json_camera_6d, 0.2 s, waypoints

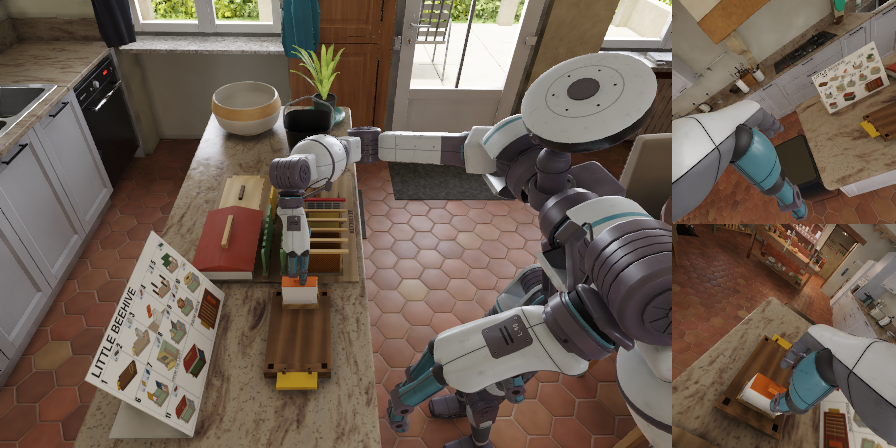R -95 115 1156, -2 75 67, 3 67 -75, 40, tips 21 22 156, 28 98 158, 7 68 143. L 145 208 514, -2 75 66, 99 -8 11, 119, tips 21 14 152, 30 -130 154, 6 -130 154. Base. Camera 1986, 2 -75 -66
{"right": {"position": [-0.095, 0.115, 1.156], "rotation": [0.999, -0.007, 0.039, 0.034, 0.666, -0.745], "gripper": 0.040, "thumb": [0.021, 0.022, 0.156], "index": [0.028, 0.098, 0.158], "middle": [0.007, 0.068, 0.143]}, "left": {"position": [0.145, 0.208, 0.514], "rotation": [-0.138, -0.656, 0.742, 0.990, -0.080, 0.113], "gripper": 0.119, "thumb": [0.021, 0.014, 0.152], "index": [0.030, -0.130, 0.154], "middle": [0.006, -0.130, 0.154]}, "base": [0.000, 0.000, 0.000]}

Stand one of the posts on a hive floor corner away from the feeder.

{"right": {"position": [-0.095, 0.115, 1.156], "rotation": [0.999, -0.007, 0.039, 0.034, 0.666, -0.745], "gripper": 0.079, "thumb": [0.022, -0.014, 0.152], "index": [0.022, 0.129, 0.153], "middle": [0.009, 0.054, 0.099]}, "left": {"position": [0.145, 0.208, 0.514], "rotation": [-0.138, -0.656, 0.742, 0.990, -0.080, 0.113], "gripper": 0.119, "thumb": [0.021, 0.014, 0.152], "index": [0.030, -0.130, 0.154], "middle": [0.006, -0.130, 0.154]}, "base": [0.000, 0.000, 0.000]}
